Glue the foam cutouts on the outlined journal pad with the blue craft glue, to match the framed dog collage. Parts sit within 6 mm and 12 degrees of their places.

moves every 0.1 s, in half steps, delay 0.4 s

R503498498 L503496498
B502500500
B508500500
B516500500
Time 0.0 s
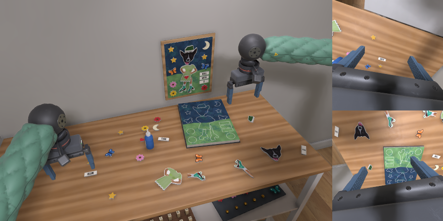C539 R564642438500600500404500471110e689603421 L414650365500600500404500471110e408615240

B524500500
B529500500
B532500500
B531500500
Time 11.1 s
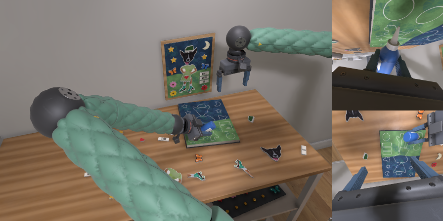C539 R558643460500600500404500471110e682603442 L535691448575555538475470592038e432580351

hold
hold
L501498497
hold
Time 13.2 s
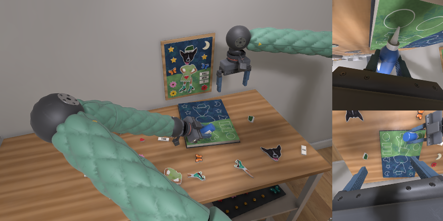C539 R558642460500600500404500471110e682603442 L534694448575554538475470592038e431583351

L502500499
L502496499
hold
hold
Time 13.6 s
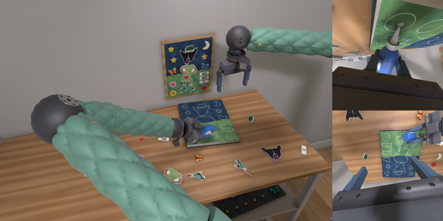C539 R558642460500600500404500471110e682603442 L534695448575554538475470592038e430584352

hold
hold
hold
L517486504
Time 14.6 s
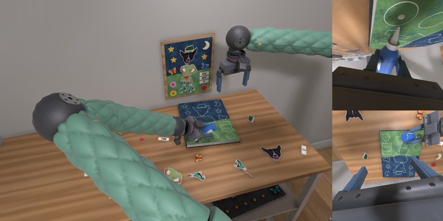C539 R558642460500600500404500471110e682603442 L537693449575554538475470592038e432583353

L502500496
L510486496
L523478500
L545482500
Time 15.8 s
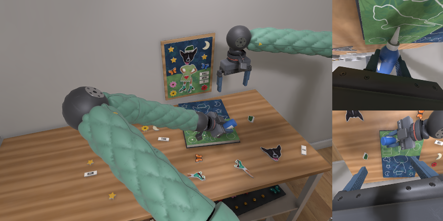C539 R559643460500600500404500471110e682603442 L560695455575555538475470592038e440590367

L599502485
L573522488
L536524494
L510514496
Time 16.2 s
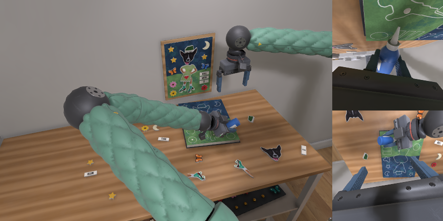C539 R558642460500600500404500471110e682603442 L566692454575554538475470592038e442590369

L501502497
L497486507
L496478519
L494484539
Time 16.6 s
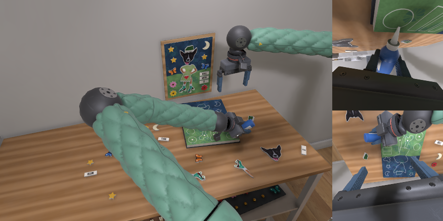C539 R559643460500600500404500471110e682603442 L580694452575555538475470592038e447598376

L492498552
L493508545
L495514522500500500500
hold
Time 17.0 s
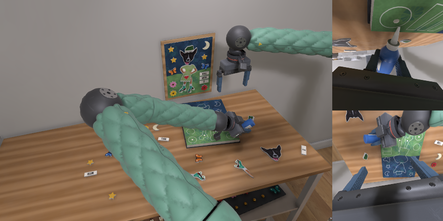C539 R558642460500600500404500471110e682602442 L580693454575554538475470592038e448596376

hold
L498486501
L499478510
L499484524
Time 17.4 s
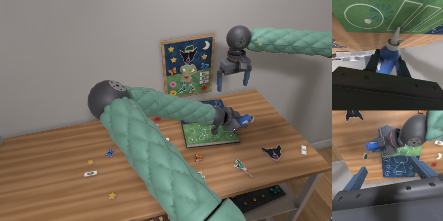C539 R559643460500600500404500471110e682603442 L579695462575555538475470592038e452594380

L498498532
L497510525
L497512511
L498508501
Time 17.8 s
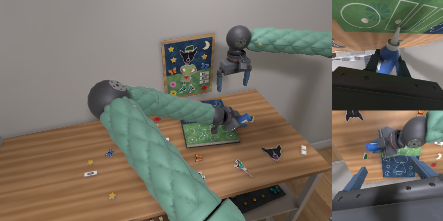C539 R558642460500600500404500471110e682602442 L579693463575554538475470592038e453592380

L499498498
L499484503
L499476510
L499484524
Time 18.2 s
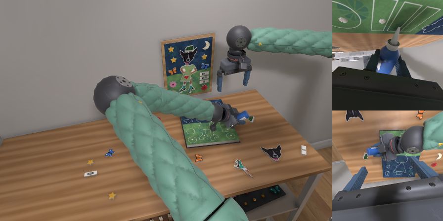C539 R559643460500600500404500471110e682603442 L578695469575555538475470592038e456592382

L498498532
L499512524
L497514511
L497508502
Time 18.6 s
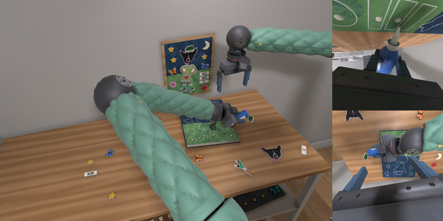C539 R559642460500600500404500471110e682602442 L578693470575554538475470592038e457590382

L497498499
L499484506
L500476519
L499482540
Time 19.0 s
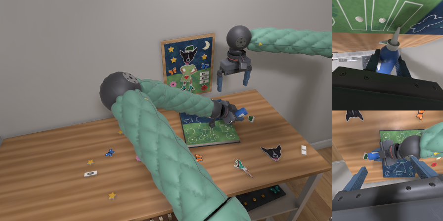C539 R559643460500600500404500471110e682603442 L578695475575555538475470592038e460591384

L499498555
L497510544
L497516521
L498508504
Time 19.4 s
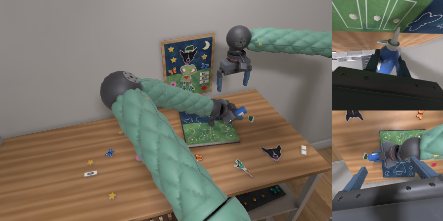C539 R559642460500600500404500471110e683602442 L578693477575554538475470592038e462589385

L497498499
L496484509
L495476526
L492482555
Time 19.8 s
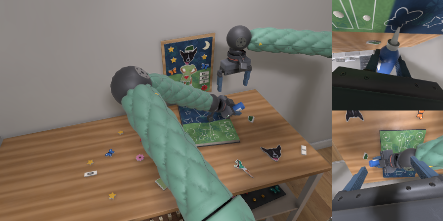C539 R559643460500600500404500471110e682603442 L577695486575555537475471592038e467589388

L488498571e564508538
L488510560
L494512528
L497510502
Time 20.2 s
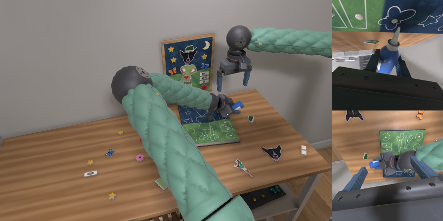C539 R559642460500600500404500471110e683602442 L577693489575554538475470592038e469588389

L497498499
L501484509
L505476527e531512519
L511482559e541536531
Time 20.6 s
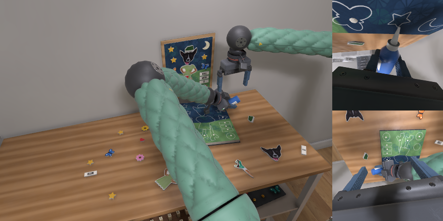C539 R559643460500600500404500471110e682602442 L575695500575555537476471592038e477588393

L513496581e544566541
L510510562e534568535
L501516528e515558524
L499508503
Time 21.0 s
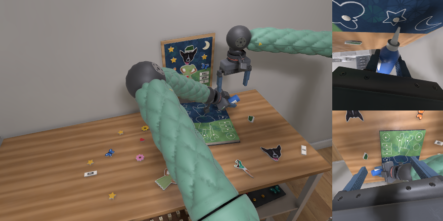C539 R559642460500600500404500471110e683602442 L575693502575554538475470592038e479588394

hold
hold
hold
L486486497
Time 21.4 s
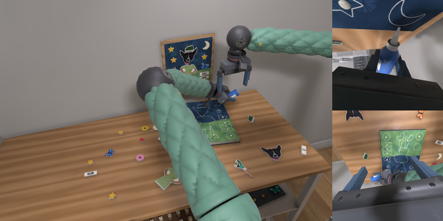C539 R559643461500600500404500471110e682602442 L577695515575555537475471592038e483596399

L466476495
L436478493e467512488
L415492489e450528484
L400500487e441536480
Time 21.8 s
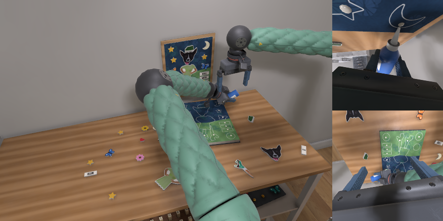C539 R559642460500600500404500471110e683602442 L577695515575555538475470592038e483597399

L407502487e443540481
L438508491e464542492
L471512495
L495510496
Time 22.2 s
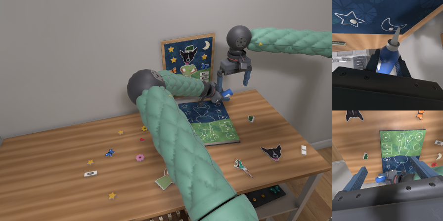C539 R559642460500600500404500471110e682602442 L566693514575555538475470592038e475596395

L501500497
L501484490
L497474480
L495482465
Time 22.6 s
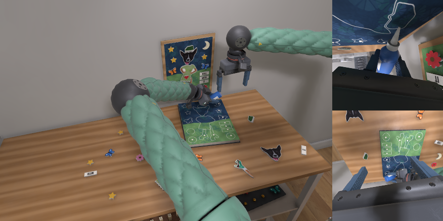C539 R559642460500600500404500471110e683602442 L553695512575554538475470592038e465600391

L496498455
L497510464
L498512482
L500510493
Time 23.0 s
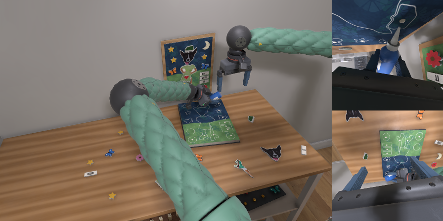C539 R559643460500600500404500471110e683602442 L553693511575555538475470592038e464599389

L501500497
L499484491
L500474481
L496482467
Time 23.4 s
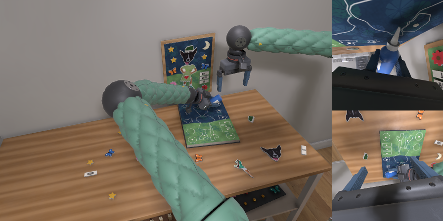C539 R558642460500600500404500471110e683602442 L552695504575554538475470592038e460599387

L497498457
L497510464
L498514482
hold
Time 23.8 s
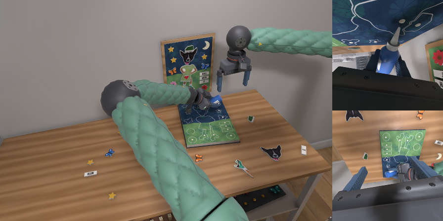C539 R559643460500600500404500471110e683602442 L552693503575555538475470592038e459597385

L501500494
L502484485
L504476469
L509480443
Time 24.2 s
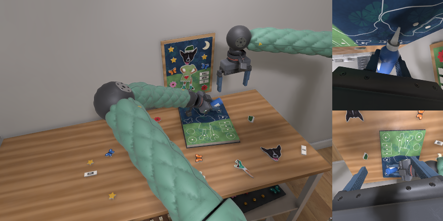C539 R558642460500600500404500471110e683603442 L552695497575554538475470592038e455597383

L513496426
L508508441
L504516472
hold
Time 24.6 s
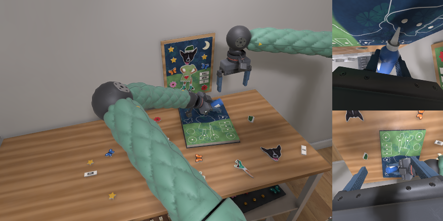C539 R559643460500600500404500471110e683602442 L552693494575554538475470592038e454595381

L501502497
L499484487
L495476470
L489480448
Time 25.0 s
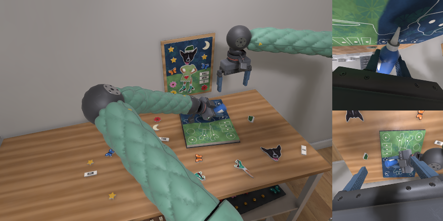C539 R558642460500600500404500471110e683603442 L554694483575554538475470592038e449595377

L486496433
L487508449
L494514475
L499512494
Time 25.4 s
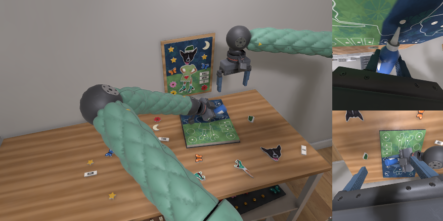C539 R558643460500600500404500471110e682602442 L554693481575554538475470592038e447594375

L498500497
L477476486
L450460472
L422474459
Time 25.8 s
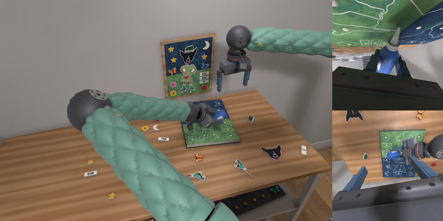C539 R558642460500600500404500471110e683603442 L552694471575554538475470592038e442594370

L413502455
L435522468
L466526483
L492518495
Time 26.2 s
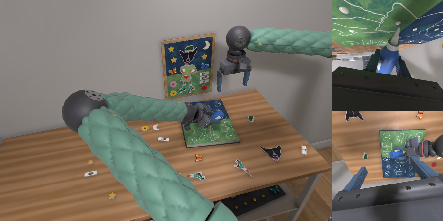C539 R558643460500600500404500471110e682602442 L547692469575554538475470592038e438591365

L502500503
L501476525
L500460552
L500474583
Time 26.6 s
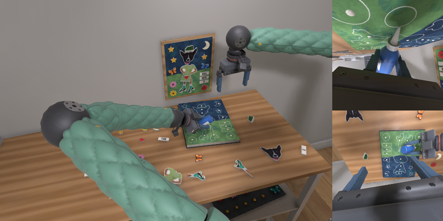C539 R558642460500600500404500471110e683603442 L534695462575554538475470592038e430593357

L500502594
L500522571
L500522538
L500512507
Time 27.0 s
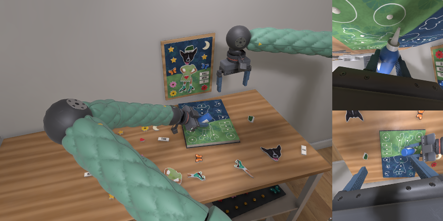C539 R558642460500600500404500471110e682603442 L533692468575554538475470592038e433591359

L500498500
L500484512
L504478533
L504484566e549510552
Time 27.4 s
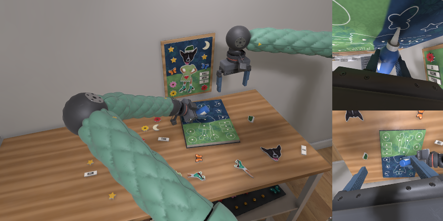C539 R558643460500600500404500471110e682603442 L533695482575555537475471592038e439595368

L505498587
L503510569
L502514529
L499506503
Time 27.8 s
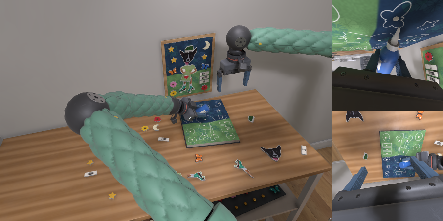C539 R558642460500600500404500471110e683602442 L533693486575554538475470592038e441595369

L498496497
L496484509e510522515
L493478530e515528521
L487486558e529542536
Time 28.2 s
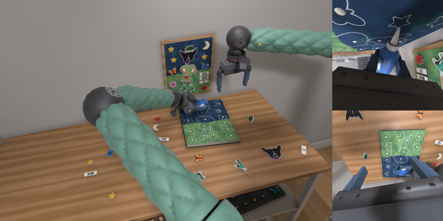C539 R558643460500600500404500471110e682602442 L533695499575555537475471592038e448598378

L479496579e536564546
L484508562e531566542
L493516526
hold
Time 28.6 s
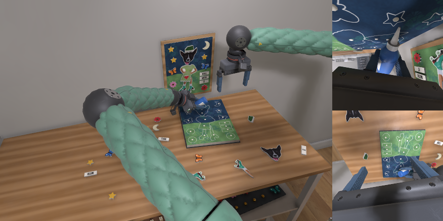C539 R558642460500600500404500471110e683602442 L532693501575554538475470592038e449599378

L501498497
hold
hold
hold
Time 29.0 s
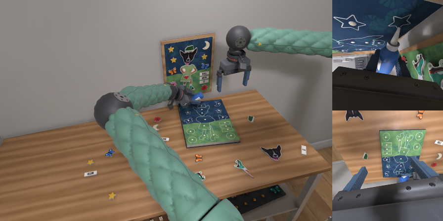C539 R558643460500600500404500471110e682602442 L529695513575555537475471592038e452607384

hold
R490504487500502500460 L500490496
R475514475500504500460 L497480495
R454530456500514500460 L490472495
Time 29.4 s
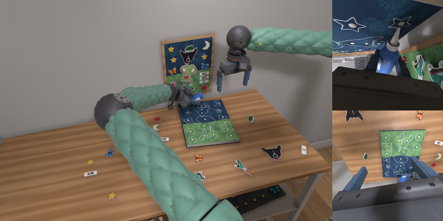C539 R558642460500600500404500471110e683602442 L529695513575554538475470592038e452607384

R435542441500526500469 L482468494
R423550430500532500500 L473472491
R424550432500532500500e427516515 L469478489
R427550432501532502500e423516513 L467484488
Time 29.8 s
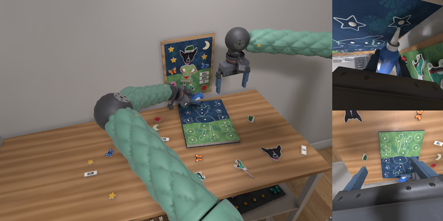C539 R556644458500600500404500472098e681603443 L529694513575554538475470592038e452606383

R426550431501534502500e418518511 L467486488
R426550431500534500500e415522511 L464490487e488526496
R426550431500534500500e411524508 L464492487e481536493
R427550432500532500500e413526505 L464496487e483536496
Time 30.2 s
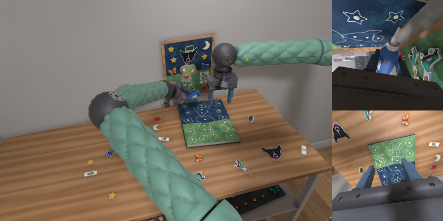C539 R542654446500600500400500492067e668605445 L524689512575554538475470592038e450603380

R427550432501532502500e409528502 L464496487
R428550434501532502500e410530499 L468498487
R430548433499532503500e412526496 L469496489
R430548433498532501500e408528492 L467496488
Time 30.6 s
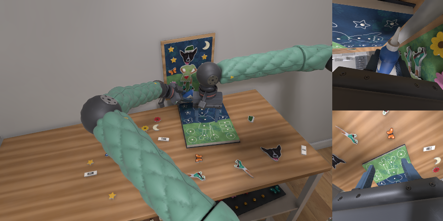C539 R527665432501600500401501516067e652607447 L517688510575555538475470592038e445604376

R427550432500532500500e407536490 L467496488
R428548434501532502500e406536485 L469496489
R430550433501532502500 L476496491
R431550435501532502500 L484496493
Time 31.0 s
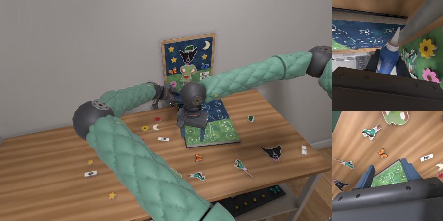C539 R511676418500600500408500538067e634610446 L509688507575554538475470592038e441605373

R431552435501532502500 L492494495
R443554446501530502500
R458552460498524501500
R475540475498518501500
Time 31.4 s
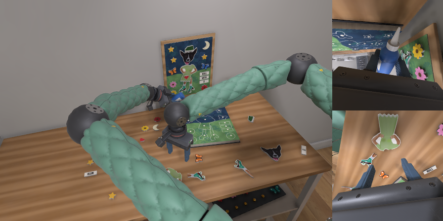C539 R496687405500600500419500559067e615615443 L502688505575554538475470592038e438606370

R491526489501510502500
R500510496501504502500
hold
R502496499
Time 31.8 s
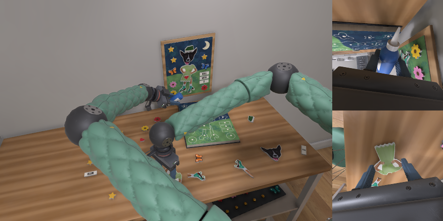C539 R484698394500600500433500574067e600621439 L501688505575554538475470592038e437606369

hold
hold
L502496499
R503496498
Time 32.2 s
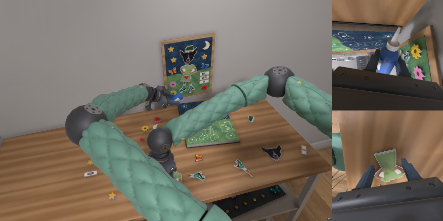C539 R482702392500600500436500577067e598623438 L501688505575554538475470592038e437606369

R505494497
hold
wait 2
R502512499
R502526499
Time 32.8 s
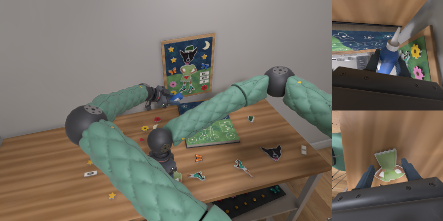C539 R483702392500600500436500577067e598623438 L501688505575554538475470592038e437606369

R502522499
R502508499
hold
hold
hold
